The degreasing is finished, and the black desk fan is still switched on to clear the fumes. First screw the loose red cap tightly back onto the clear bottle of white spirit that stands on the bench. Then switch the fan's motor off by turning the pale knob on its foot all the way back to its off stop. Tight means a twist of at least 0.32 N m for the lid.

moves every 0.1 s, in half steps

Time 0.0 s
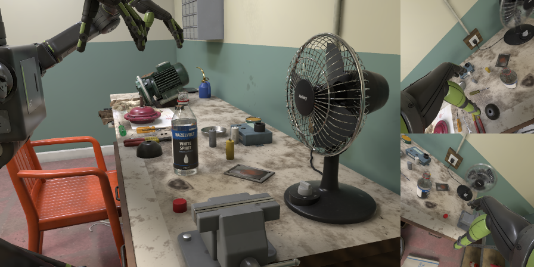C516 R454508435499600500598501518096t515488623i521606624m504606625r487607622l472604602e386493378 L471512527500600501402500481096t515512623i521394624m504394625r487393622l472396602e416489588

R498498501 L498498501
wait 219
R500498500
R501502494500502500500
R503504488502504499500e493510494
R504508483502506499500e489512493
R505510479504506499500e490516491
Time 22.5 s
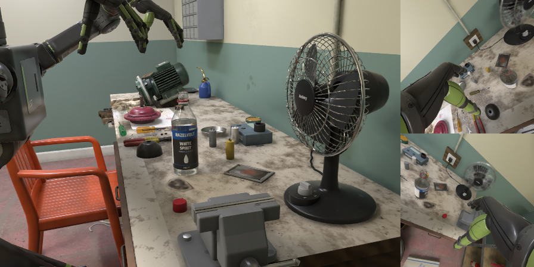C516 R455510433500600502599500516096t515488623i521606624m504606625r487607622l472604602e384494377 L471512527500600501402500481096t515512623i521394624m504394625r487393622l472396602e416489588

R508514477504506499500e490522489
R511518474504506499500e491526487
R512524470504508499500e491530487
R514528470506508500500e491532487
R516532471506506500500e495534488
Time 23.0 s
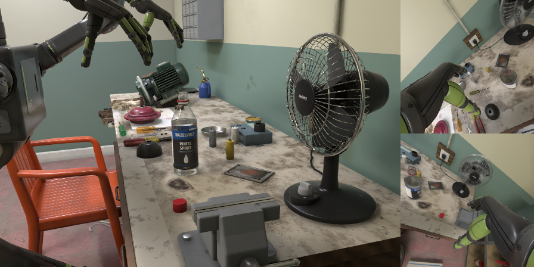C516 R458516425501600507600499510096t515488623i521606624m504606625r487607622l472604602e382502374 L471512527500600501402500481096t515512623i521394624m504394625r487393622l472396602e416489588

R517536473506506500500e497534489
R518540478506506500500e501542488
R519544482506504500500e506542491
R519546488506500501500e506542491
R522548495506498501500e510542492
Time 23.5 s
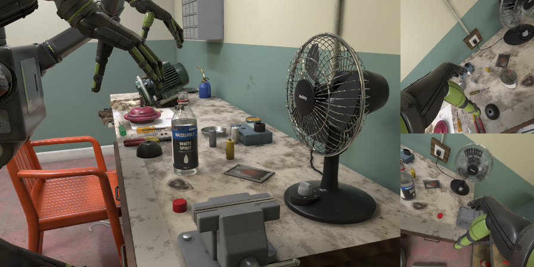C516 R464528420500599514600499506096t515488623i521606624m504606625r487607622l472604602e383512372 L471512527500600501402500481096t515512623i521394624m504394625r487393622l472396602e416489589

R522550501504498501500e516538496
R524550510504496501500e519538497
R525550516502494500500e525532500
R523548522500492500500e527528500
R522546528498492500500e529524501
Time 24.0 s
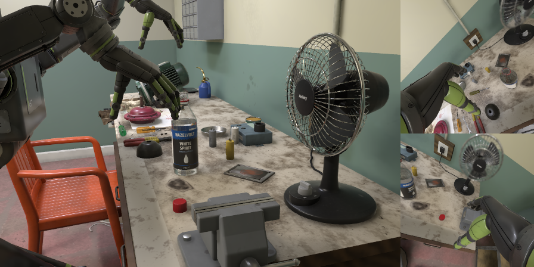C516 R471542423499599517599499511096t515488623i521606624m504606625r487607622l472604602e388522371 L471512527500600501402500481096t515512623i521394624m504394625r487393622l472396602e416489589

R521542532498490500500
R520538534496488499500
R518536535494488500500e533516508
R518532535494488499500e535514509
R516528535492488498500e527500509 Le500498500
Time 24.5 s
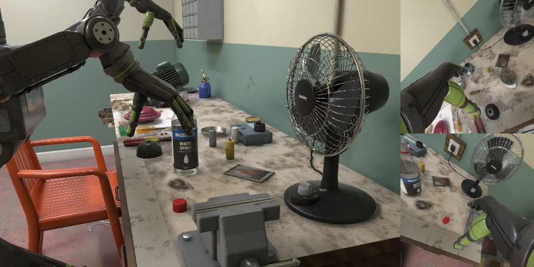C516 R476552431497599513598500522096t515488623i521606624m504606625r487607622l472604602e398527373 L471511527500600501402500481096t515512623i521394624m504394625r487393622l472396602e416488589

R513524532492490498500e527496509
R511520532491490496500e527492509 Le499498498
R509520529490490498500e522496510
R507516522492490498500e521494507 Le499500498
R506512518492492498500e516494508
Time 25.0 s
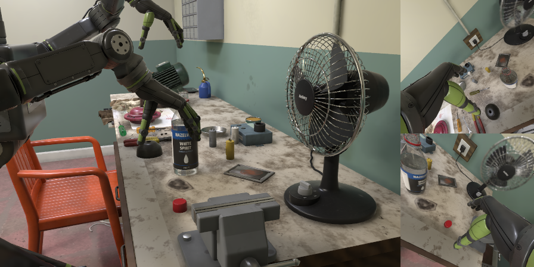C516 R480558438498600505595500531096t515488623i521606624m504606625r487607622l472604602e404526375 L471512527500600501402500481096t515512623i521394624m504394625r487393622l472396602e416488589

R504508516493494496500e511494507
R501506513494494499500e509494504
R500504510496496499500
R500502506
hold
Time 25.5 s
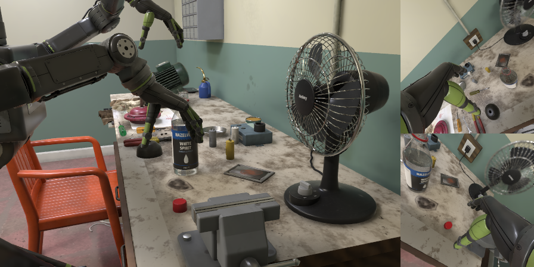C516 R481561441500600500594500535096t515488623i521606624m504606625r487607622l472604602e407525377 L471512527500600501402500481096t515512623i521394624m504394625r487393622l472396602e416488588

hold
hold
hold
hold
R495494503
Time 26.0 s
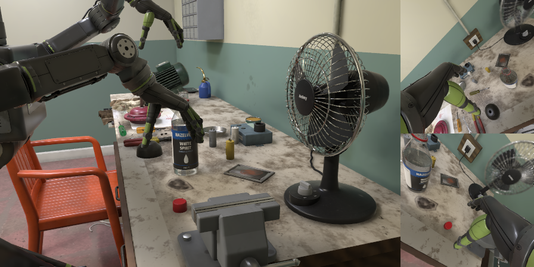C516 R481560441500600500594500535096t515488623i521606624m504606625r487607622l472604602e407525377 L471512527500600501402500481096t515512623i521394624m504394625r487393622l472396602e416488589

hold
hold
hold
hold
hold
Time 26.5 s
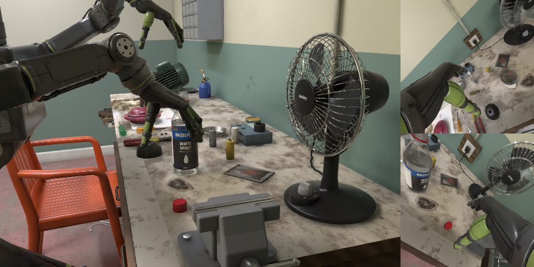C516 R481560441500600500594500535096t515488623i521606624m504606625r487607622l472604602e407525377 L471512527500600501402500481096t515512623i521394624m504394625r487393622l472396602e416488589

hold
hold
hold
hold
hold
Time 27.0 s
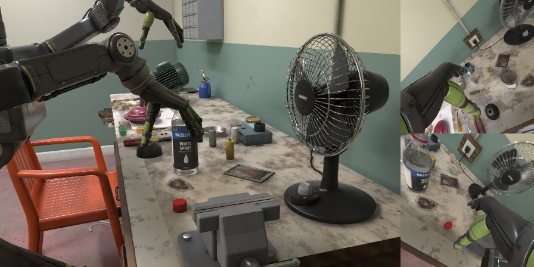C516 R481560441500600500594500535096t515488623i521606624m504606625r487607622l472604602e407525377 L471512527500600501402500481096t515512623i521394624m504394625r487393622l472396602e416488589

hold
hold
hold
hold
hold
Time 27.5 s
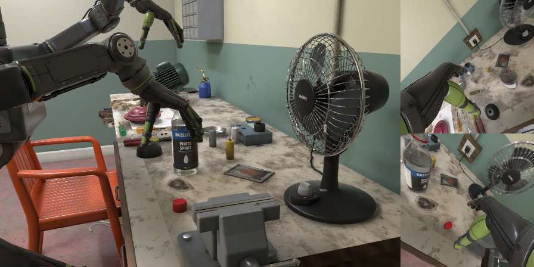C516 R481560441500600500594500535096t515488623i521606624m504606625r487607622l472604602e407525377 L471512527500600501402500481096t515512623i521394624m504394625r487393622l472396602e416488589

hold
hold
hold
hold
hold
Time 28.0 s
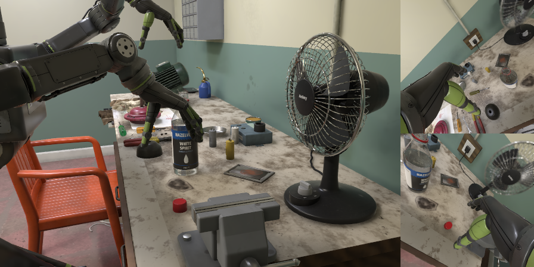C516 R481560441500600500594500535096t515488623i521606624m504606625r487607622l472604602e407525377 L471512527500600501402500481096t515512623i521394624m504394625r487393622l472396602e416488589

hold
hold
hold
hold
hold
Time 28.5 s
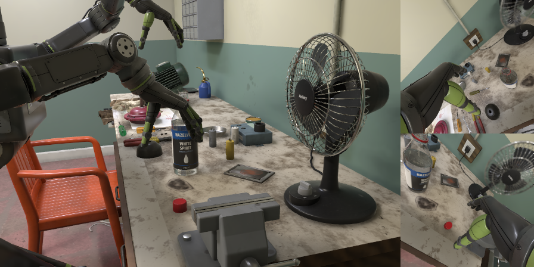C516 R481560441500600500594500535096t515488623i521606624m504606625r487607622l472604602e407525377 L471512527500600501402500481096t515512623i521394624m504394625r487393622l472396602e416488589

hold
hold
hold
hold
hold
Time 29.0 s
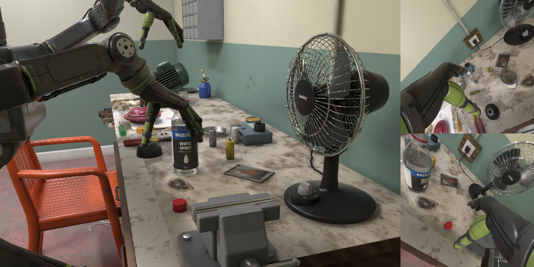C516 R481560441500600500594500535096t515488623i521606624m504606625r487607622l472604602e407525377 L471512527500600501402500481096t515512623i521394624m504394625r487393622l472396602e416488589

hold
hold
hold
hold
R500508502t500511501i500489501m500488500r500488500l500491504 L499512504491500496500t500497501i500502501m500501500r500502500l500501501
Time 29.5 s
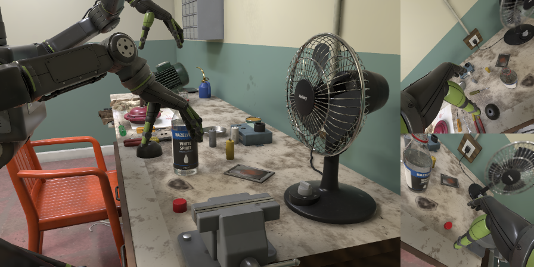C516 R481560441500600500594500535096t515488623i521606624m504606625r487607622l472604602e407525377 L471512527500600501402500481096t515512623i521394624m504394625r487393622l472396602e416488589

R500518502 L500528506483500494500t500491503i500505502m500503501
R501528502t500513501i500487500m500488500r500489500 L502546509473498491500t500496501i500502501m500501500
R503536503t500512500i500489500m500488500r500488500l501492503 L504556509468498488500t500502500i500499500m500501500
R503546503498500500500t500512500i500488500m500488500r500488500l501487503 L504562509464498487500
R503550503t500501500i500499500m500500499r500493500l500493502 L502564507462498488500
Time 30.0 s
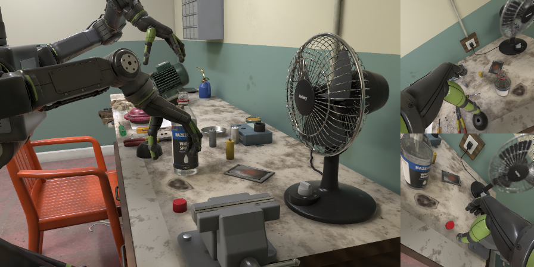C516 R482569441500600500594500535063t515508625i521585625m504586625r488586622l473589608e407526377 L473524528509597477402504480096t515510624i521397625m504396626r488395622l472397603e414502602

R503548503t500512500i500494500m500498500r500495500l500494501 L502564507462498488500
R504544501t500503500i500496500m500495500 L504564507464498487500
R502540500m500495501 L504564507464498487500
R501536502t500502500i500498500m500499500 L504566507464498487500
R501530502t501518497i500491499m500497499 L505564505464498487500
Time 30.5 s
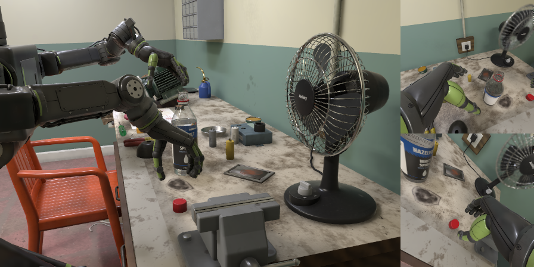C516 R483581441500600500594500535053t515513625i521580625m504582626r488581622l473583609e408529377 L475542528521582446403508476096t515510624i521397625m504396626r487395622l472397603e408523615

R501524502t500500499i500499500m500499500 L506562501462498486500
R500518502t500495500i500503500m500499500 L506560493462498486500e471576516
R500512500 L507558487464498487500
R500506500 L509554480464498487500
R498502501500498500500 L513550474464496489500
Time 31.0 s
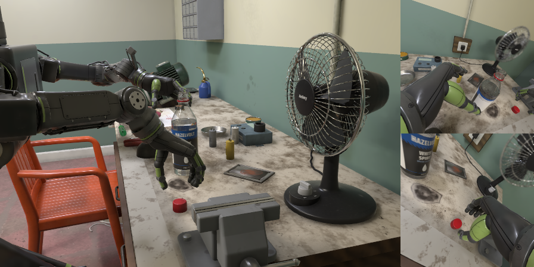C516 R484586441500600500594500535051t515514624i521580625m504581625r488581622l473583609e408530377 L478557524530556423405511471096t515510624i521397625m504396626r487395622l472397603e401545619

R498498501 L511540472468498490500
L510532476474498489500
L507524479482498491500
L504516484487498495500
L502506492
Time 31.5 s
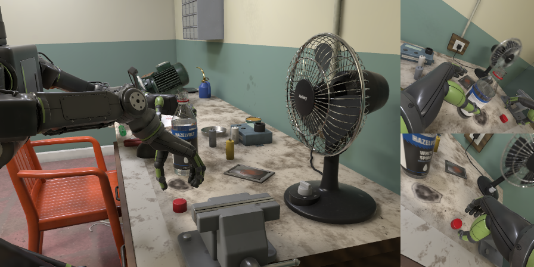C516 R484586441500600500593500536052t515514624i521580625m504581625r488581622l473583609e408530377 L481565517534535413406512468096t515510624i521397625m504396626r487395622l472397603e398564612

L500502500496500499500
hold
hold
hold
hold
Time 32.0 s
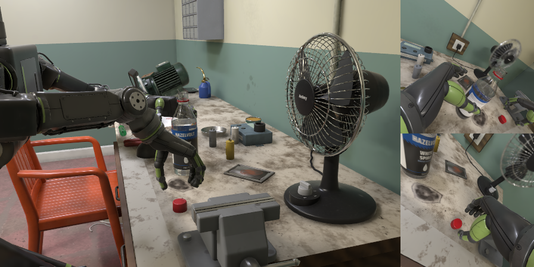C516 R484586441500600500593500536052t515514624i521580625m504581625r488581622l473583609e408530377 L481565517535534412406511467096t515510624i521397625m504396626r487395622l472397603e397565612

L498496501
L496494501
L495496503
hold
hold
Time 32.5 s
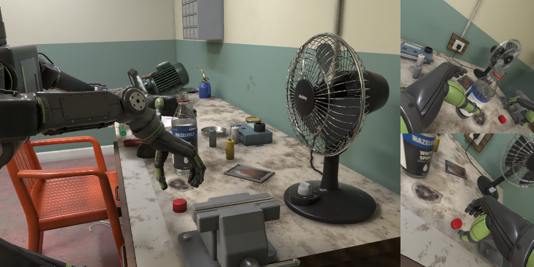C516 R484586442500600500593500536052t515514624i521580625m504581625r488581622l473583609e408530377 L481565517535534412406511467096t515510624i521397625m504396626r487395622l472397603e397565612

hold
hold
hold
hold
hold
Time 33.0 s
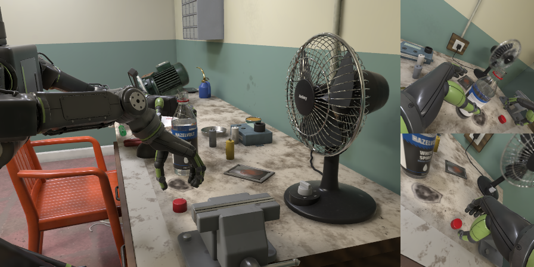C516 R484586442500600500593500536052t515514624i521580625m504581625r488581622l473583609e408530377 L481565517535534412406511467096t515510624i521397625m504396626r487395622l472397603e397565612

hold
hold
hold
hold
hold
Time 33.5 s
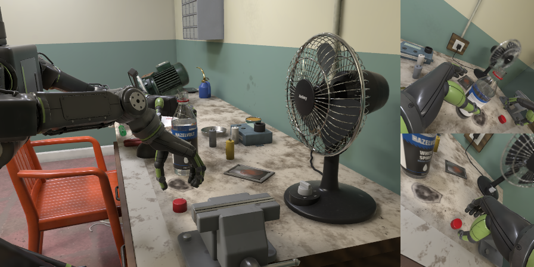C516 R484586441500600500593500536052t515514624i521580625m504581625r488581622l473583609e408530377 L481565517535534412406511467096t515510624i521397625m504396626r487395622l472397603e397565612

hold
hold
hold
hold
hold
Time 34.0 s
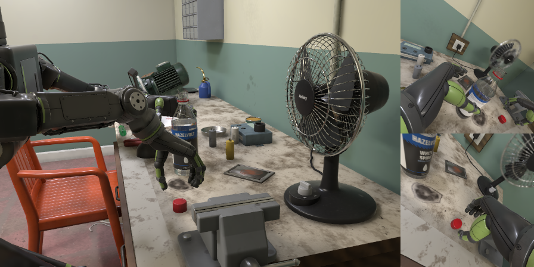C516 R484586441500600500593500536052t515514624i521580625m504581625r488581622l473583609e408530377 L481565517535534412406511467096t515510624i521397625m504396626r487395622l472397603e397565612

hold
hold
hold
hold
hold
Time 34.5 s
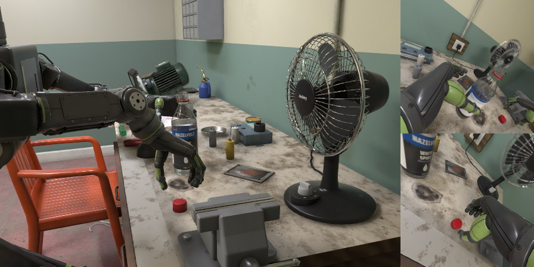C516 R484586441500600500593500536052t515514624i521580625m504581625r488581622l473583609e408530377 L481565517535534412406511467096t515510624i521397625m504396626r487395622l472397603e397565612

hold
hold
hold
hold
hold
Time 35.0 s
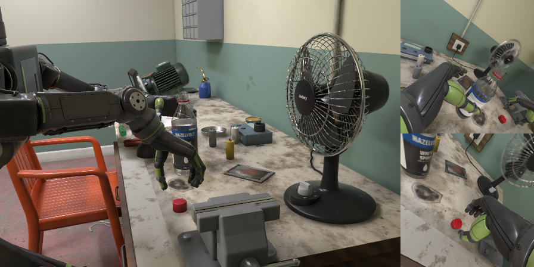C516 R484586442500600500593500536052t515514624i521580625m504581625r488581622l473583609e408530377 L481565517535534412406511467096t515510624i521397625m504396626r487395622l472397603e397565612

hold
hold
hold
hold
hold
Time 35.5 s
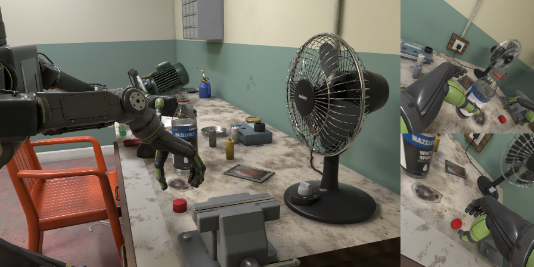C516 R484586441500600500593500536052t515514624i521580625m504581625r488581622l473583609e408530377 L481565517535534412406511467096t515510624i521397625m504396626r487395622l472397603e397565612

R497508503t500502500i500499500r500497500l500497500 L501502486
R499522504t500508500i500496500m500498500 L508508469e523510475
R500534502t500502500i500498500m500497500l500498500 L512512453
R500538502500502498500t500508499i500495500e507504504 L515514450502498500500t500495501i500504500m500504500r500505500l500502501
R498536501t500498500i500501500e507500504 L514514452i500504500
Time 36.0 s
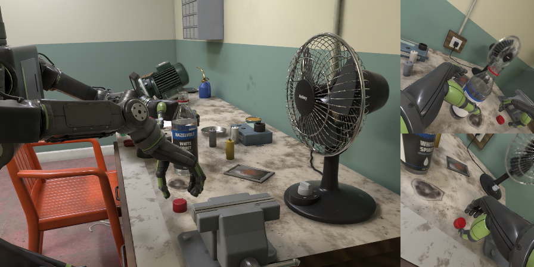C516 R484594442500600500594500535044t515519624i521577625m504578625r488578622l472580609e410531378 L483568508535534413406511467096t515509624i521399626m504397626r488397622l472398603e403568605

R498530501t500497500i500501500 L513512458i500502500m500504500r500504500
R497522503 L510510468
R497516503 L508506477i500496498
R498508501 L503502488t500497501i500493498r500503500l500504502
Lt500489502i500498500m500502500
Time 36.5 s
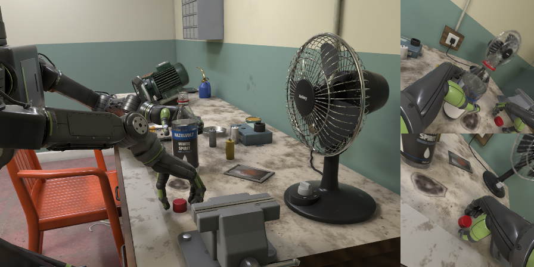C516 R484600442500600500594500535046t515516624i521578625m504578625r488578622l472580609e411532379 L487571500535535413406511467088t515505625i521403627m504401626r488401622l472400604e407572597

Lt500480502i500504501m500505500
Rt500505500i500495500m500495500r500495500l500496500 Lt500482501i500506501
L498498501t501483499i500507501m500505500r500501500
Ri500495500m500495500r500495500l500496500 Lt501483499i500509501m500504500
Rt500504500i500495500m500495500r500494500l500496500 Lt501485498i500511501m500505500r500503500l501502501
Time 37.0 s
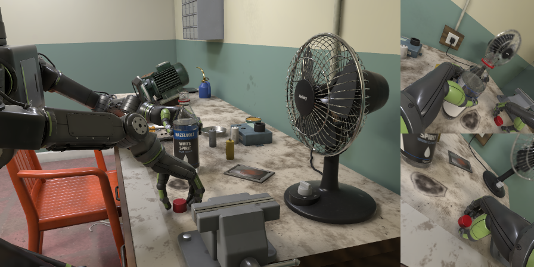C516 R484600442500600500594500535037t515520624i521573625m504573625r488574622l472576609e411532378 L486571500535535413406511467070t515490626i521404627m504406625r488404621l472403606e407572597

Ri500495500m500495500r500495500l500496500 Lt500490499i500507501m500504500r500504500l501503502
Rt500503500i500495500m500495500r500494500l500496500 Lt500496499i500504500m500502500
R498498501t500504500i500495500m500495500r500494500l500495500 Lt500500499i500501500m500500499l500502501
Rt500499500i500498500m500495500r500494500l500495500 Lt500503500i500499500m500499500
Rt500505499i500498499m500499499l500494500 Lt500500499i500501499m500502500r500504500l500502501
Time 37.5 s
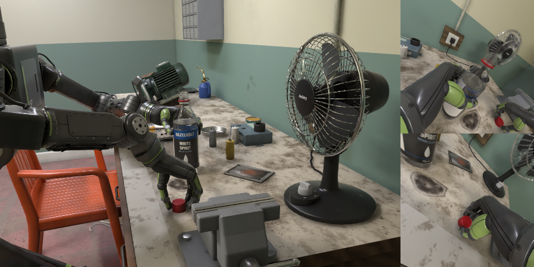C516 R484600442500600500594500535029t515522625i521567626m504566626r488564622l472569609e411532378 L486571500535535413406511467071t515492625i521405627m504407625r488407621l473407608e407572597

Rt501516496i500493498m500498498 Lt500501499l500503501
Rt502526493i500489497m500496498 Lt500502499i500501499m500502500
Rt502525493i499488497m500494498 Lt500501500m500502500r500502500l500502501
R498494501i499486496m500491498r500499500l500498500 Lt500498500i500502500
R498474501i499484495 Lt501490500i500506501m500505500
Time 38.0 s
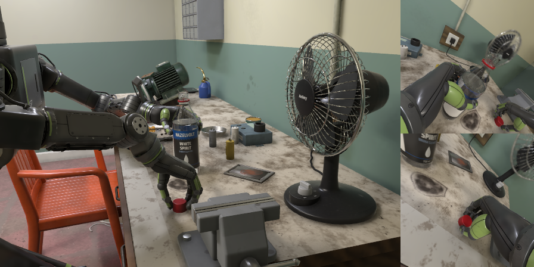C516 R484600442500600500594500535026t515526624i521568626m504568625r488562622l472564609e410532378 L486571500535535413406511467071t515494624i521406626m504408625r488412621l473410609e407572597

R500448502m501491497 Lt501480499i500511501m500507500
R500422502498498500500 Lt501476498i500513501m500509500
R500404502500496500500 Lr500502500
R498394501500496500500 Lt501477497i500515500m500511499r500505500l500502500
R498392501500494500500 Li500515500m500511499l500502500
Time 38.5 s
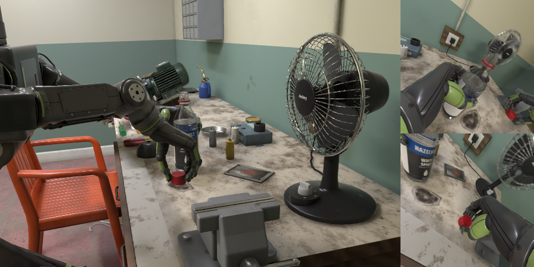C516 R484579442501600500593500537026t515526624i521567625m504567626r488561622l472563609e408528377 L486571500535535413406511467064t515489625i521409626m504410625r488413621l473413610e407572597

R497392503500492500500 Lt501477496i500515499m500512498r500505500l499502499
R499392504500492500500
R499392504500492500500
R498392510500492500500 Lt501476496m500509499r500504500
R500398525500492500500e534468521 L498500501
